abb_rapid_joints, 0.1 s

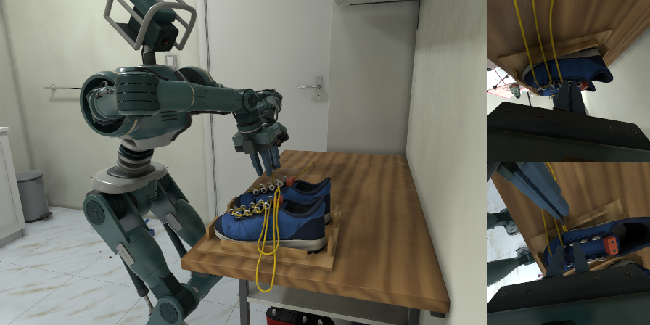R joints 102 38 -103 113 -90 65 -11, 444 -75 131, 17 24 -95, 98 -9 16, 18. L joints 75 42 -85 121 56 -46 -14, 450 -2 131, 41 -64 -65, 85 0 53, 4. Torso joints 310. Base. Camera 802 -1015 435, -39 88 -27, 92 40 -3
T_ROB_R: MoveAbsJ [101.8,38.0,-102.8,112.6,-89.6,64.9,-11.1], vmax, fine, tool0;
T_ROB_R: g_MoveTo 18.3;
T_ROB_L: MoveAbsJ [74.9,41.7,-84.9,121.0,55.6,-46.4,-14.2], vmax, fine, tool0;
T_ROB_L: g_MoveTo 4.1;
Set_torso [309.6];
Set_base [0.0,0.0,0.0];

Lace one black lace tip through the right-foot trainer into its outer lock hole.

T_ROB_L: MoveAbsJ [73.0,37.8,-85.0,119.1,51.3,-46.9,-11.5], vmax, fine, tool0;
T_ROB_L: g_MoveTo 0.2;
